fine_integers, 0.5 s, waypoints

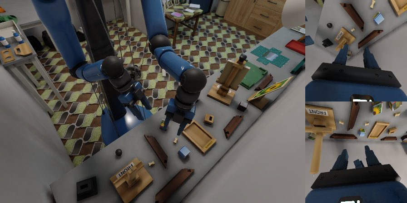R 477 -143 1104, 55 16 -82, -28 96 0, 52. L 609 -112 1103, 4 -28 -96, 89 45 -9, 48. Base. Camera 751 -376 1639, -43 44 -79, 68 73 3
47684,-14325,110405,-3582,25056,1110,5192,60851,-11204,110315,15192,25211,-3254,4754,0,0,0

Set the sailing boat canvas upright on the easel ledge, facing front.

47390,-13880,110633,-3596,25034,1034,5192,60552,-10747,110559,15161,25157,-3296,4754,-5438,3587,2489
